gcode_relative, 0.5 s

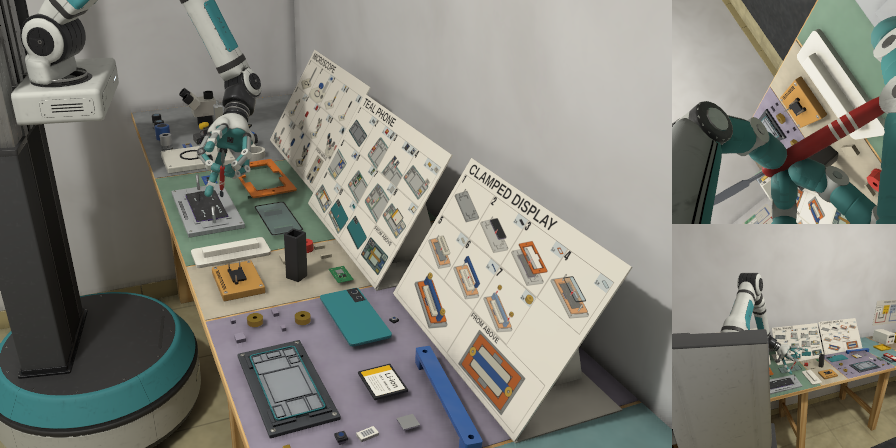R 439 -351 147, -25 -81 -53, 96 -16 -21, 7, tips 0 -11 131, 90 -29 145, 6 9 132, -6 9 131, -90 -29 145. Base. Camera 463 -1791 747, 14 88 -46, 99 -16 -1

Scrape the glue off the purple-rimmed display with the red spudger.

G91 G1 X0.0 Y-5.4 Z-33.1 A-0.1 B1.1 C0.0 S0.0
